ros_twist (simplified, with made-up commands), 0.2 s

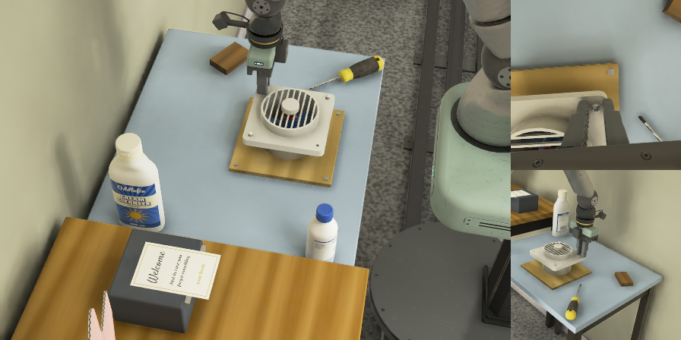R 495 -22 825, 0 0 -100, 2 -100 0, 16. Camera 278 1111 1932, 13 -63 -77, -98 -20 0

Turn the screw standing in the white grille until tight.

twist: {linear: {x: 0.002, y: 0.002, z: 0.000}, angular: {x: 0.00, y: 0.00, z: 2.02}}
gripper: {position: 0.016}
